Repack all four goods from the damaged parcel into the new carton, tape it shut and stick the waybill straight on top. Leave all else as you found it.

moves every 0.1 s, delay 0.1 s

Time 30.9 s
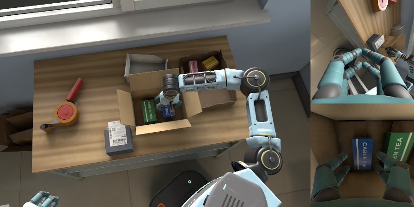C569 R518762355500600501401500485066t519459631i519541631m481541631r481459631e594695347 L413719250525582552534442574000t519505630i519492630m481493630r481506630e444703165

R515424513499509500500t500483500
R527435526499516500500
R539448538500523499500
R550468548500530499500e530494494
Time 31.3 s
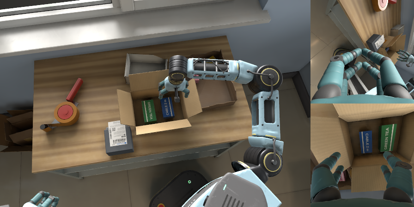C569 R525738362499600500400499502099t519443631i519557632m481557631r481443631e601688346 L413719250525582552534442574000t519505630i519492630m481493630r481506630e444702165

R556484553500534499500e531500494
R559495556500536500500m500501500r500499500e530505494
R560499557500536500500e524506495
R560501558500536499500e517505496
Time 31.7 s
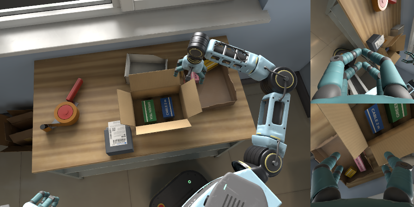C569 R542734379499600500407499537099t519442631i519558631m481558631r481442631e609688344 L413719250525582552534442574000t519505630i519492630m481493630r481506630e444702165

R560502557500536499500e511503497
R558511555500535499500
R555523551501533499500
R544543541501527499500
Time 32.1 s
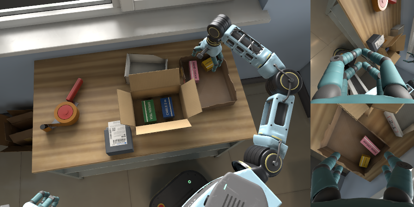C569 R563736398499600499431500572099t519442631i519558631m481558631r481442631e614690343 L413719250524582552534442574000t519505630i519492630m481493630r481506630e444702165

R532558529501519499500
R519561516501511499500
R510552507
R504533502
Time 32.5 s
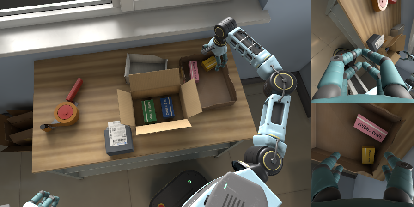C569 R573755408500600498448501586099t519442631i519558631m481558631r481442631e614696344 L413719251524582552534442574000t519505630i519492630m481493630r481506630e444702165

hold
R501504499
hold
hold
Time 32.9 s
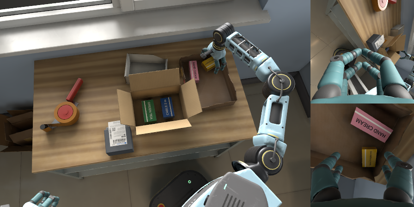C569 R573761408500600499449501586099t519442631i519558631m481558631r481442631e614699344 L413719250524582552534442574000t519505630i519492630m481493630r481506630e444702165

R500512501
R499524503501499500500
R499530503e492507502
R499527503e492505502
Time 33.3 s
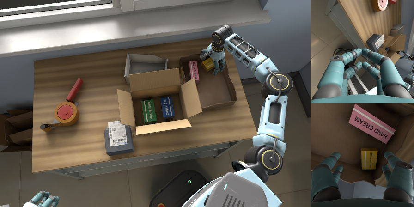C569 R573766409500600500448500586099t519442631i519558631m481558631r481442631e613700344 L413719250524582552534442574000t519505630i519492630m481493630r481506630e444702165

R500522501
R501519501
R503518501
R505516501
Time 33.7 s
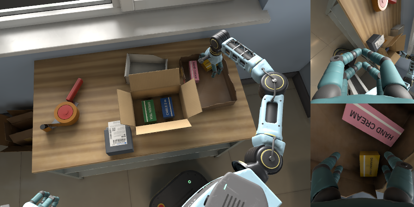C569 R573774410500600500448500585099t519442631i519558631m481557631r481442631e611702345 L413719250524582552534442574000t519505630i519492630m481493630r481506630e444702165

R508513502
R510509503
R509505502
Rm500502499
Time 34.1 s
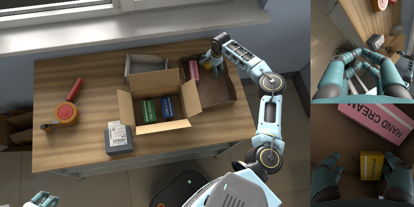C569 R575779411500600500448500585099t519442631i519558631m481557631r481442631e611704345 L413719250524582552534442574000t519505630i519492630m481493630r481506630e444702165

hold
Rt500506500i500495500m500496500r500506500
Rt500512500i500489500m500488500r500512500
Rt500512500i500489500m500488500 Li500504499
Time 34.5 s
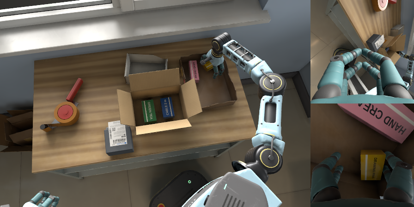C569 R576779411500600500448500585094t519445631i519556631m481556631r481444631e611705345 L413719250524582552534442574000t519505630i519492630m481493630r481506630e444702165

Rt500512500i500489500m500488500r500511500
Rt500512500i500489500m500488500r500511500
Rt500512500i500489500m500488500r500512500
Rt500512500i500489500m500488500r500511500
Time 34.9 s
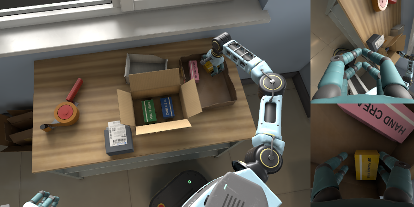C569 R576779411500600500448500585062t519463631i519541632m481540631r481460631e611704345 L413719250524582552534442574000t519505630i519492631m481493630r481506630e444702165

Rt500505500i500489500m500488500r500512500
Rt500505500i500490500m500495500r500505500
Rt500501500i500500499m500501500r500505500
Rt500503499i500497499m500496499r500504499
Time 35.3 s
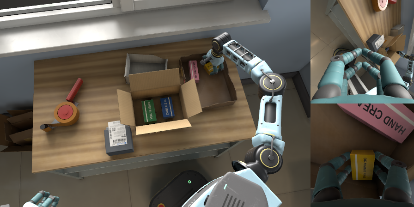C569 R576779411500600500448500585050t519469631i519534631m481534631r481468631e611704345 L413719250524582552534442574000t519505630i519492631m481493630r481506630e444702165

Rt500507499i500490498m500489498r500510498
Rt500510498i500483497m500482497r500515497
Rt500510498i500483497m500483497r500515497
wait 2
R500484499
R500466499
R499445498500499500500
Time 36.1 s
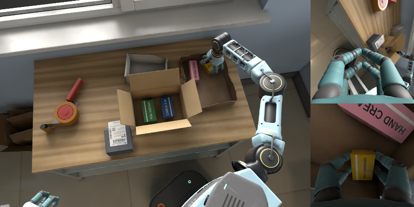C569 R576778411500600500448500585047t519470631i519533631m481532631r481469631e611704345 L413719251524582552534443574000t519505630i519492631m481493630r481506630e444702165

R497432496500498500500
R491425491500496500500e504476497
R485425486500494500500e501475497
R475430478500490500500e497475498
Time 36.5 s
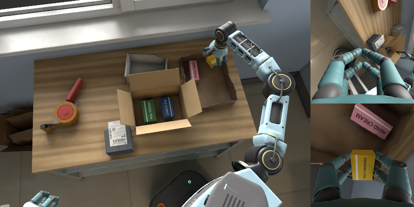C569 R575757410500600501446499584047t519470631i519533631m481532631r481469631e615698344 L413719250524582552534443574000t519505630i519492631m481493630r481506630e444702165

R465438470499485500500
R455450462499481499500
R448463457499478499500
R444476453500476500500 Li500503499
